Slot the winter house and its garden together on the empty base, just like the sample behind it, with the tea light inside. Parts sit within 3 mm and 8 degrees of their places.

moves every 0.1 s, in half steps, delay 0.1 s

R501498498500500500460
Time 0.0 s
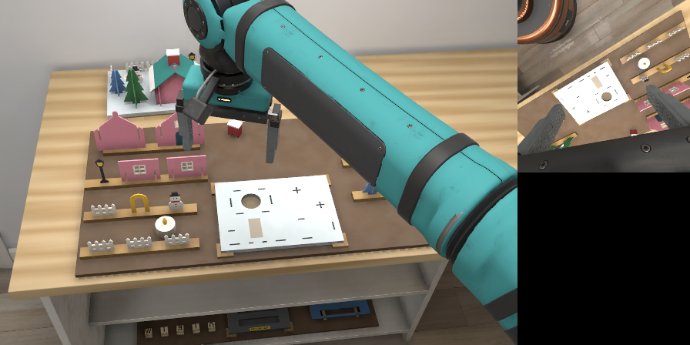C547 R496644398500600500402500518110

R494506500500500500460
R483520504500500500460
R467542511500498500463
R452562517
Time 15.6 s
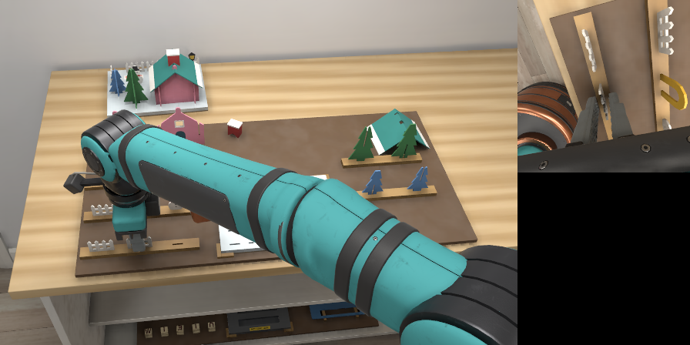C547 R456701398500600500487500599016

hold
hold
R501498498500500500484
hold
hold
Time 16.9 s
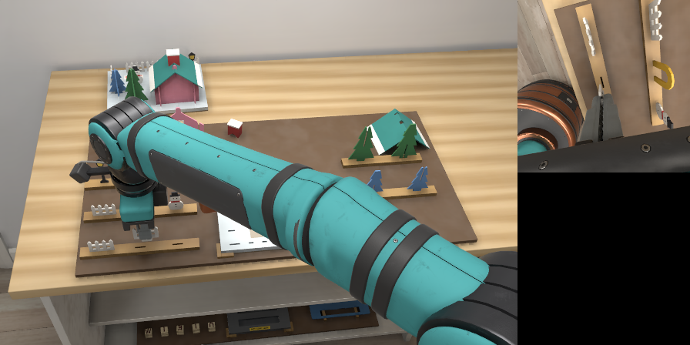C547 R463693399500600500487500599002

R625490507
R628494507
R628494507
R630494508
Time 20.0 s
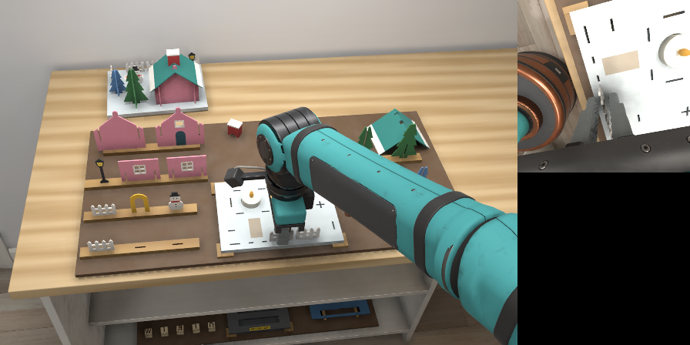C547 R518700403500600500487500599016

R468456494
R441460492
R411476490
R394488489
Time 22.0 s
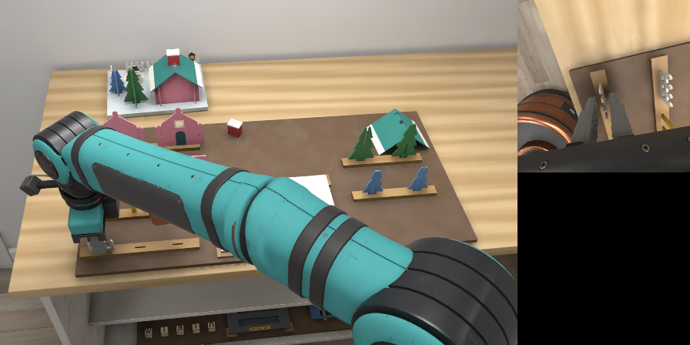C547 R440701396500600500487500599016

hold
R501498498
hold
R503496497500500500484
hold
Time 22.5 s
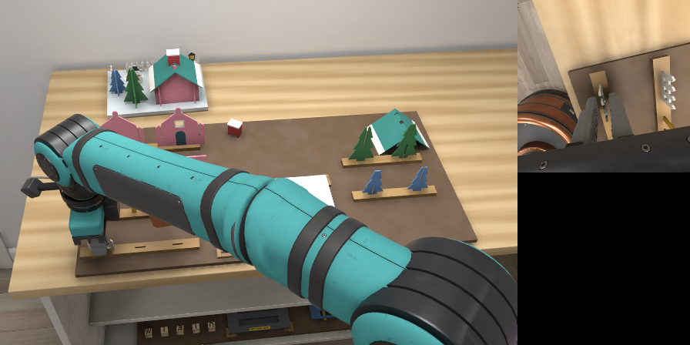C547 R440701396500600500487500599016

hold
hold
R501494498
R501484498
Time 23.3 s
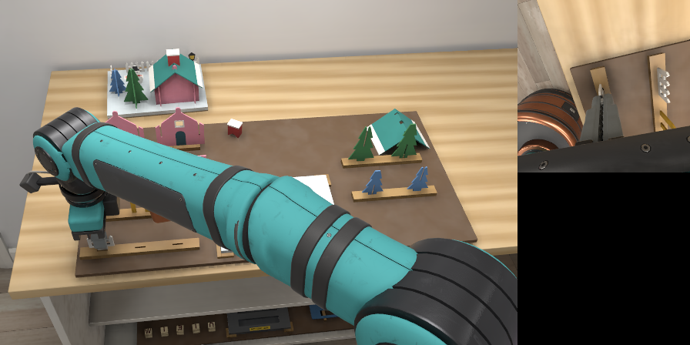C547 R442696396500600500487500599002

R594476504
R614488505
R621492506
R623492507
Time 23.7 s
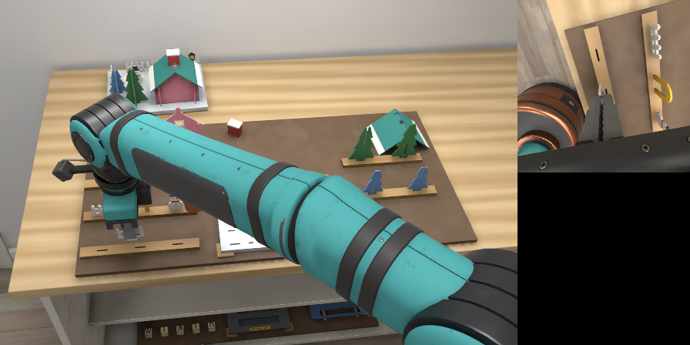C547 R459692397499600500487500599002

R623494507
R623494507
R621496506
R608506505
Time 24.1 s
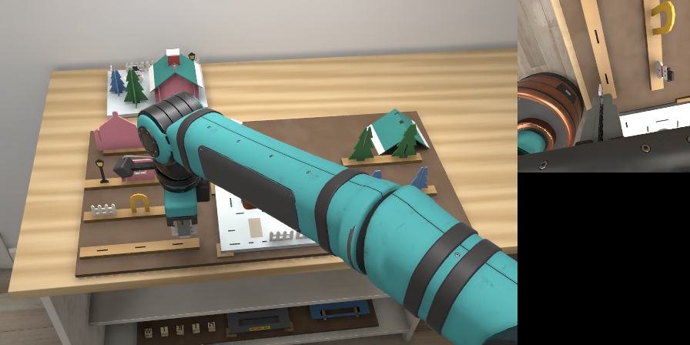C547 R482692399499600500487500599002

R591516504
R558528502
R533530502
R511522499
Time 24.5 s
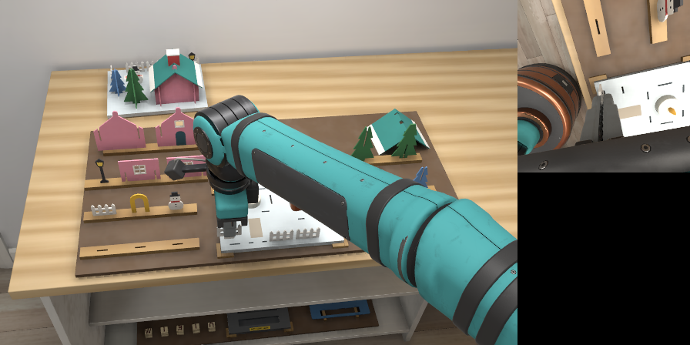C547 R497695400499600500487500599002

hold
hold
hold
R501500498
R501502498
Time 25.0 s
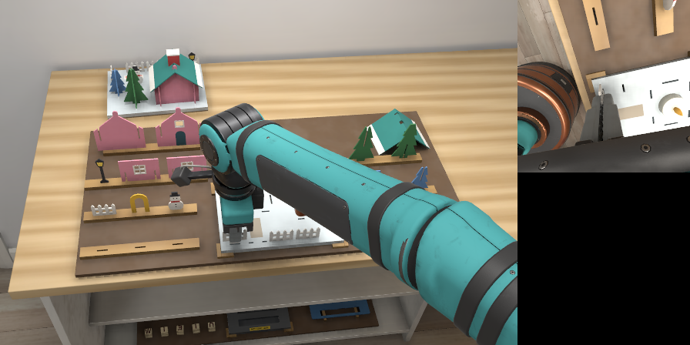C547 R498698400500600500487500599002

R501506498
R501508498
R503512497
R503512497
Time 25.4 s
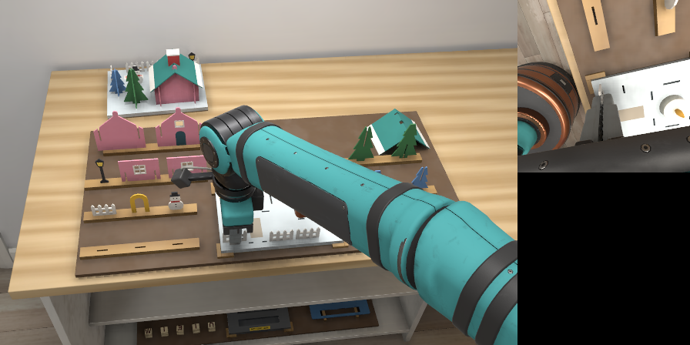C547 R498699400500600500487500599002

hold
R501502498
R501500498
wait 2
R501498498500500500514
R501494498
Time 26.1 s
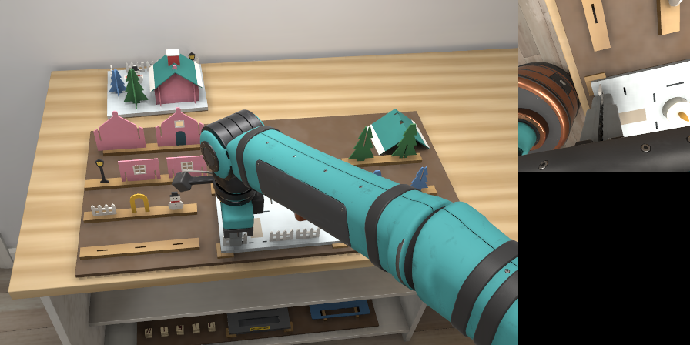C547 R498701400500600500487500599002

R498478499
R492458501
R475446505
R451446511
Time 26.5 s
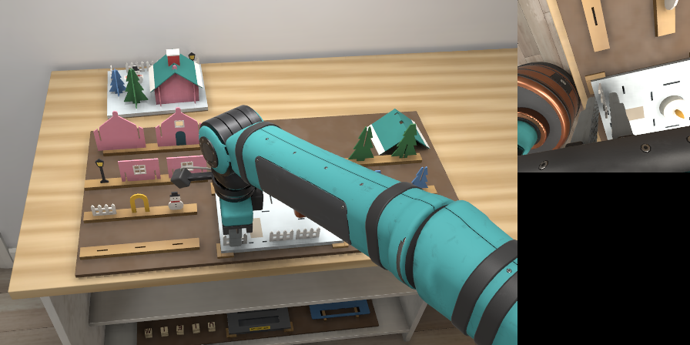C547 R497696400500600500487500599016

R424460519
R404472523
R393486527
R387492528
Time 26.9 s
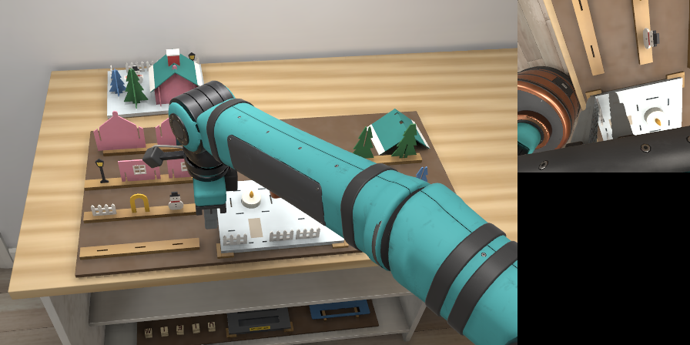C547 R482690404501600500487500599016

R387496528
R387498528
R389496526
R390500527
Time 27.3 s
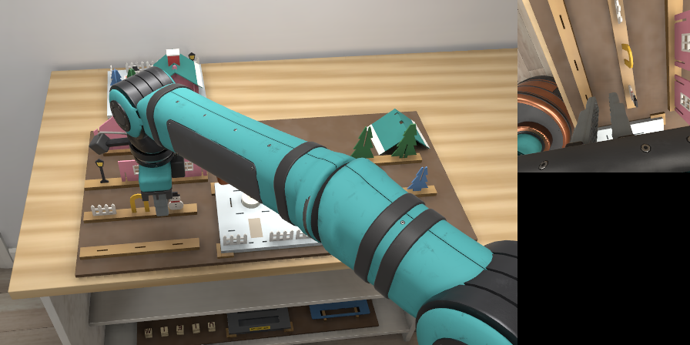C547 R461689410501600500487500599016

R396510524
R407524523
R430540517
R457550511
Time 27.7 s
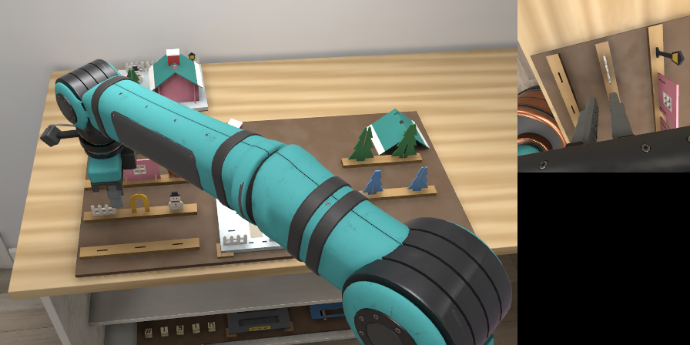C547 R442692415501600500487500599016

R479548503
R493536499
R500518497502500501500
R501506498
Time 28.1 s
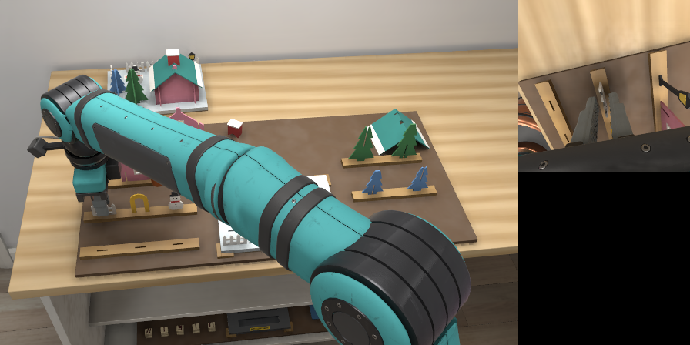C547 R438701416500600500487500599016

hold
hold
R501498498500500500484
hold
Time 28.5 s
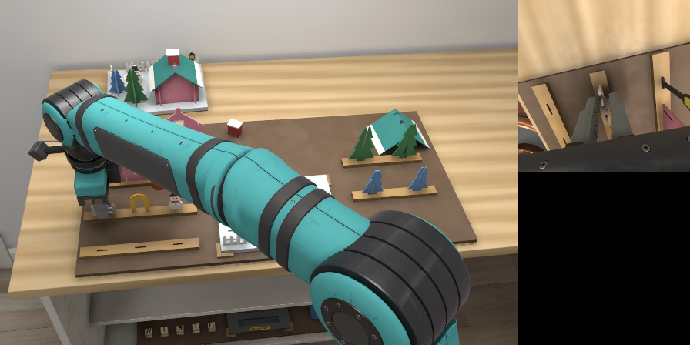C547 R438701416500600500487500599008

hold
hold
R501494498
R501480498
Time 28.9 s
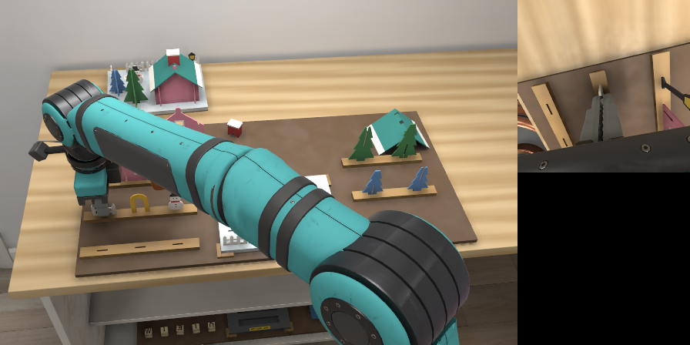C547 R438701416500600500487500599002

R504464498
R511440496
R524424497502498501500
R551424496500490500500
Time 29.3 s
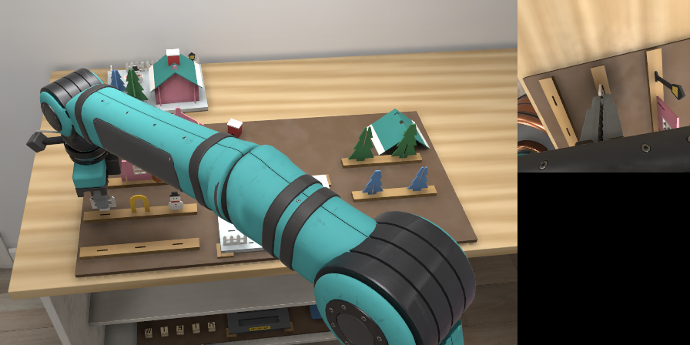C547 R439693416500600500487500599002

R580436495500478500500
R607462494500464500500
R621478493500454500500
R627494493501446498500
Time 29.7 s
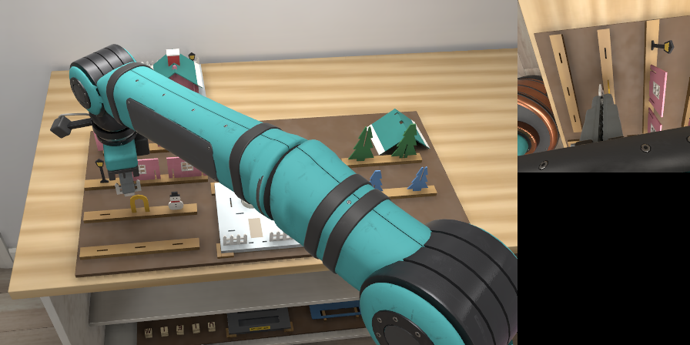C547 R457684415499600500467500594002

R630502492501440498500
R631504494501434498500
R631504494501430498500
R630504492501428498500
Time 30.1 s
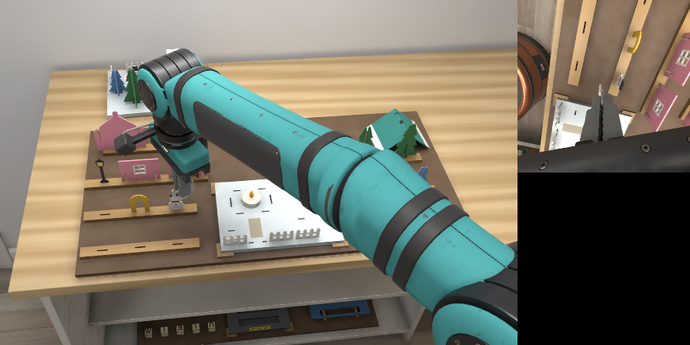C547 R481685414499600500432500573002

R631506491501428498500
R630506492500428500500
R630506492501430498500
R630504492501432498500
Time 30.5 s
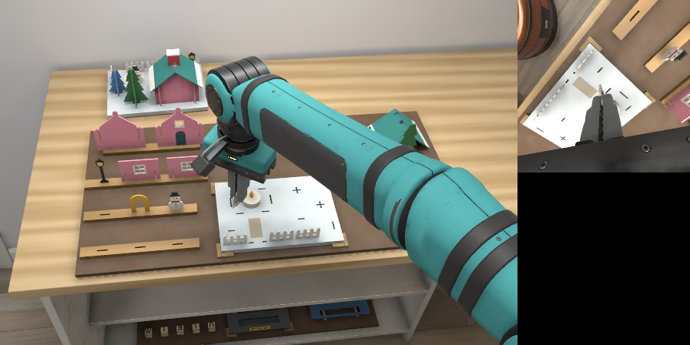C547 R505687413499600500406499534002

R630504492501436498500
R631504494500444500500
R629510494501452498500
R616520493501464498500
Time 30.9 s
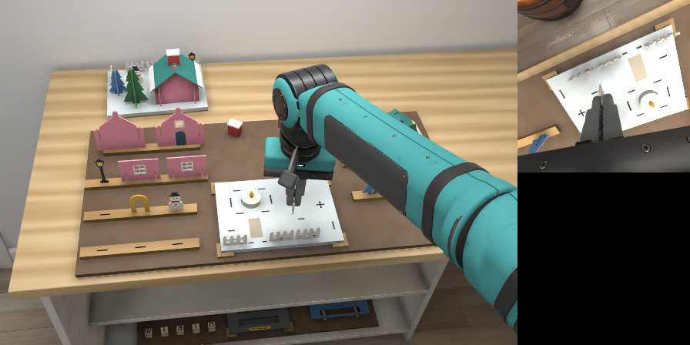C547 R529689412499600500400499497002

R595534494501478498500
R561542496500490497500
R533540499
R513526498
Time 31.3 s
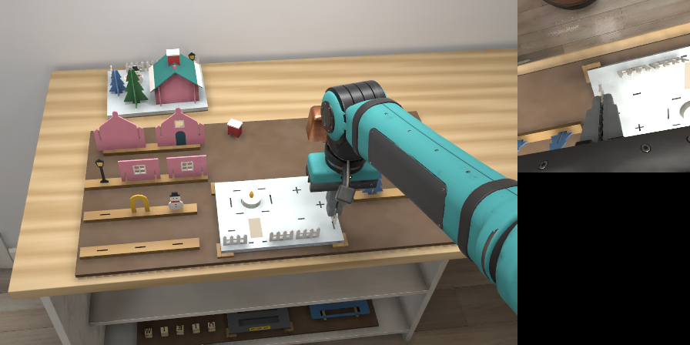C547 R542696412500600500401500487002

R504510498500500500500
hold
hold
R500498497
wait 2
R500498497
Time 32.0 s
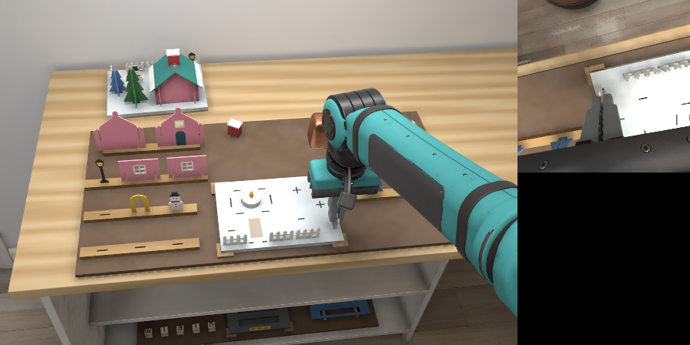C547 R542697412500600500401500487002

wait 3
R501500498
R501502498
R501506498
R501510498
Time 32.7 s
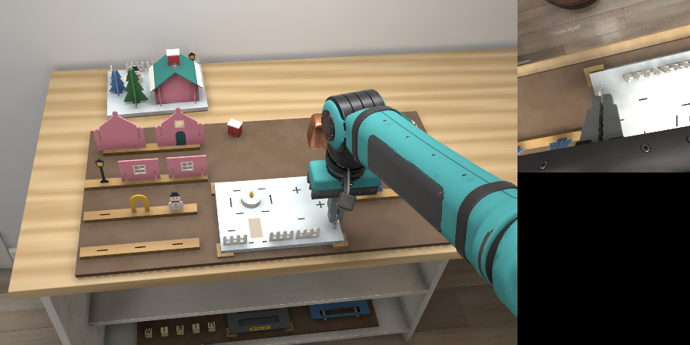C547 R542698412500600500401500487002

R501512498
R501512498
R500508497
hold
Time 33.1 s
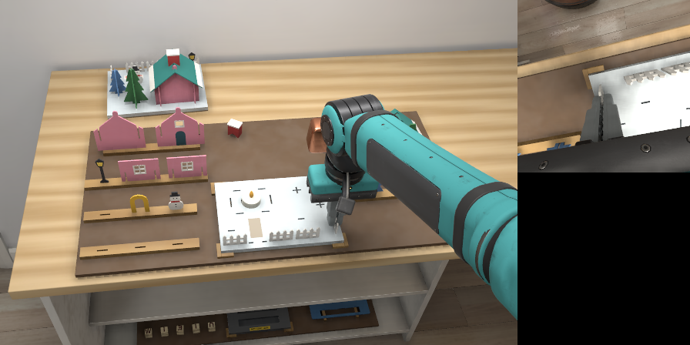C547 R542701412500600500401500487002

hold
R501498498500500500514
R501492498
R497476497
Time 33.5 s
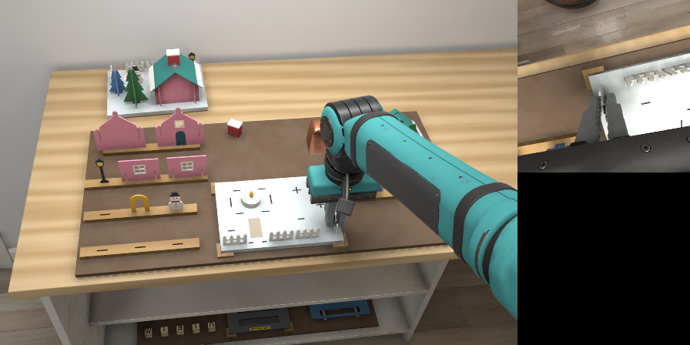C547 R542701412500600500401500487016

R490458499
R469448500502508501500
R445450503502516501500
R415462504500532500500
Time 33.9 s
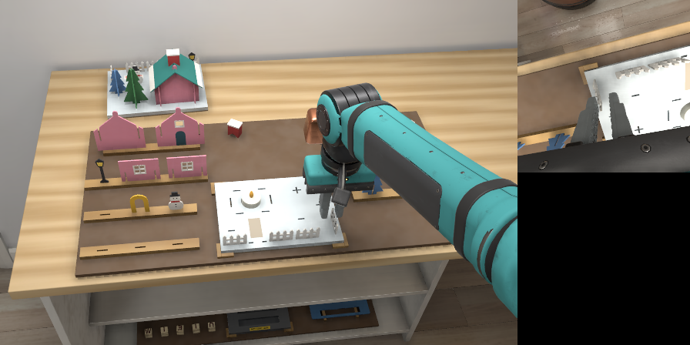C547 R537693412500600501400500492016

R395478506500546500500
R383490505499558502500
R380494505499566502500
R380496505499572502500
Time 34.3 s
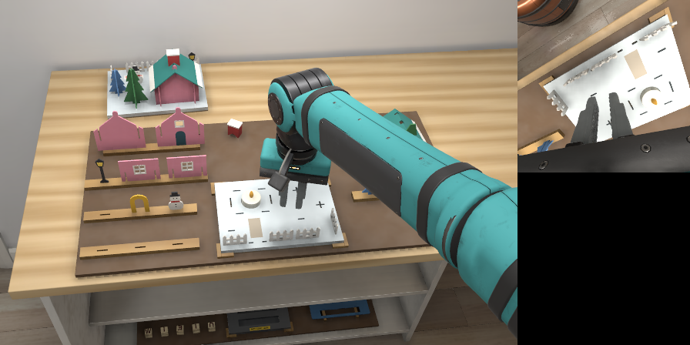C547 R516690413500600500403500526016

R381494507502578501500
R381494507502580501500
R381494507500580503500
R381496507499578502500
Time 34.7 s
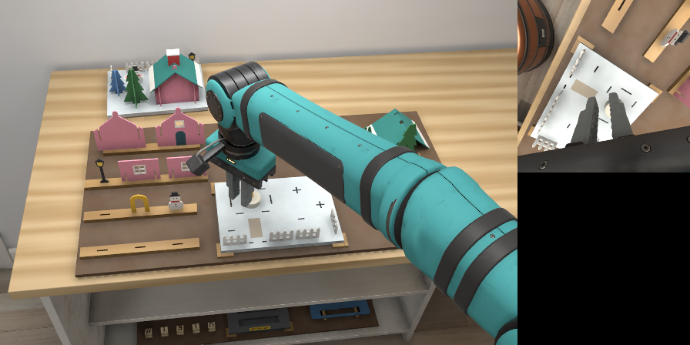C547 R494689415500600501428500569016

R381496507499576502500
R380496505500572500500
R381496507502564501500
R385500505500554503500
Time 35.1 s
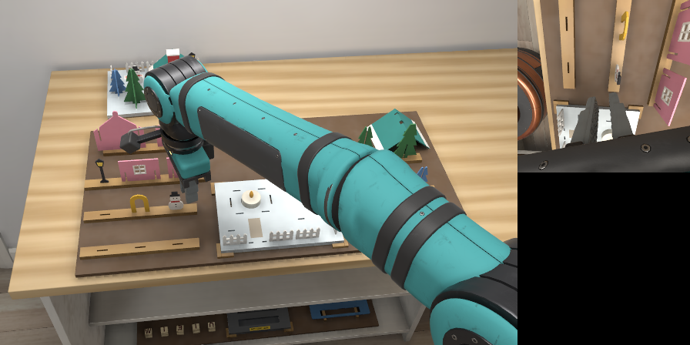C547 R471689416501600501467500595016

R395506506500544503500
R418522504499526502500
R446536502
R474540499
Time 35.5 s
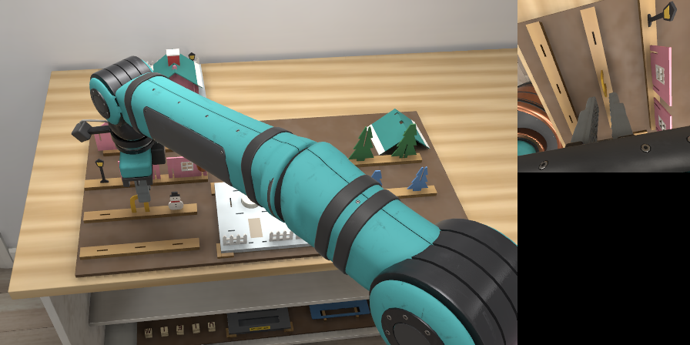C547 R455693418501600500487500599016

R491534498
R498518499
R501508498
hold
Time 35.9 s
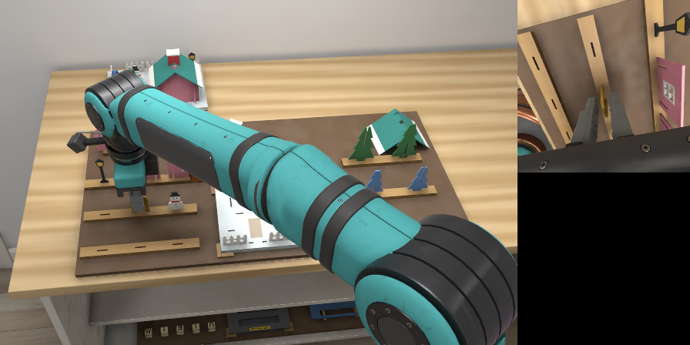C547 R454698418500600500487500599016

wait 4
R501496498
R503496500
hold
hold
hold
R503496497500500500484
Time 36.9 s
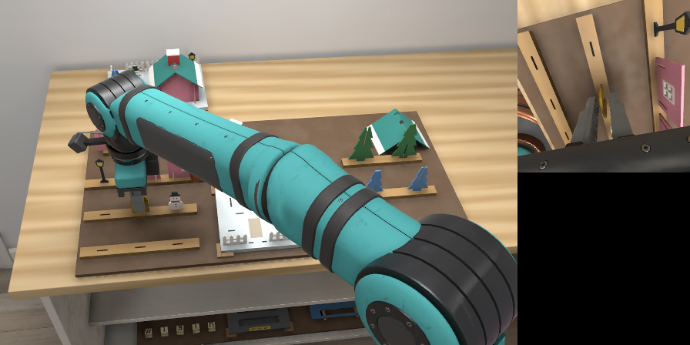C547 R454698418500600500487500599016

hold
hold
hold
R500494497
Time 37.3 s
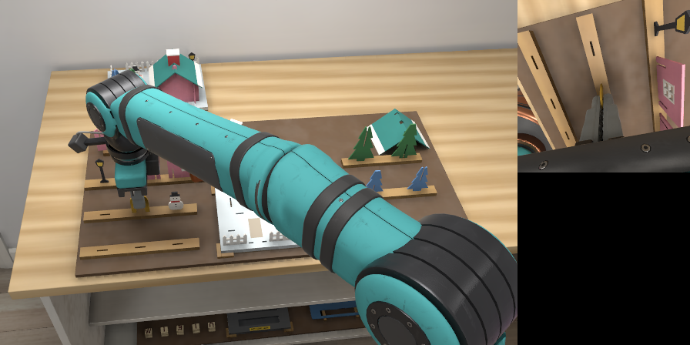C547 R454698418500600500487500599002

R501482498
R505466497
R522450493
R543444484
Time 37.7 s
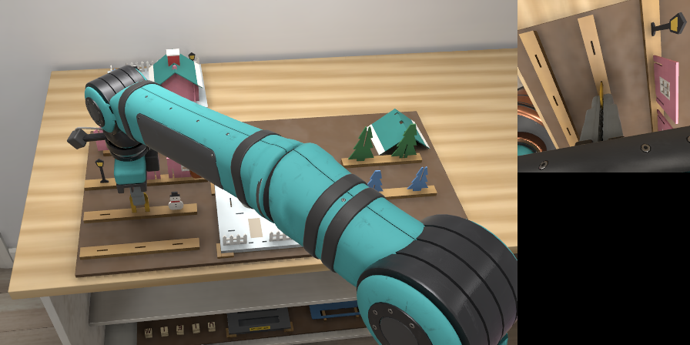C547 R455694417500600500487500599002

R575450474
R601462468
R618470464
R622472462
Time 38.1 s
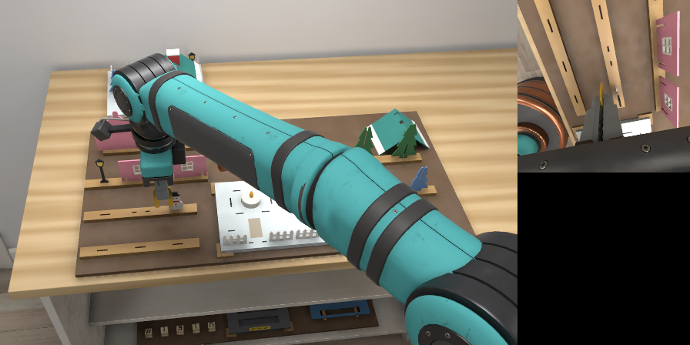C547 R471686412499600500487500599002

R622476462
R622478462
R620490460
R613504462
